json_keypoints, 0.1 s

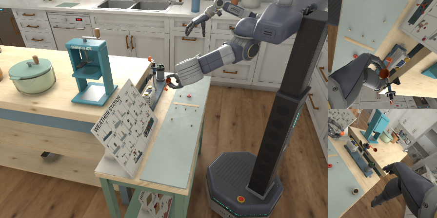R 584 -116 1118, 10 14 -99, 57 80 17, 96, tips 15 -12 123, 21 106 124, 4 106 125, -13 107 122, -28 104 102. L 460 282 995, 97 13 -21, 20 9 97, 27, tips 14 -27 124, 24 -69 125, 6 -68 125, -10 -43 56, -22 -42 51. Base. Camera -356 1167 1705, 56 -57 -61, -73 -69 -2
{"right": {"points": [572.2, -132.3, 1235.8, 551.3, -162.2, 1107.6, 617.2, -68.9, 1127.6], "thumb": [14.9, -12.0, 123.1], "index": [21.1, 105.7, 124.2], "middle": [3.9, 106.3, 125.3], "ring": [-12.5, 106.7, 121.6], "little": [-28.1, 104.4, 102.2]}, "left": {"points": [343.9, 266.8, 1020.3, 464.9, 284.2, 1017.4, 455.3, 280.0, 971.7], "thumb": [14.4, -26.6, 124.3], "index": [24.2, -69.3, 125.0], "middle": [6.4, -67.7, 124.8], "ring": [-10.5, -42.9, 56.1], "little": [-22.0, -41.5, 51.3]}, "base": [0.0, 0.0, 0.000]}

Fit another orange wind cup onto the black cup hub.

{"left": {"points": [356.7, 266.9, 1021.3, 477.7, 270.3, 1022.3, 473.7, 270.5, 990.5], "thumb": [16.9, -44.6, 119.6], "index": [22.7, -58.6, 122.4], "middle": [6.3, -60.2, 121.9], "ring": [-10.7, -43.2, 56.0], "little": [-21.2, -40.6, 52.1]}}
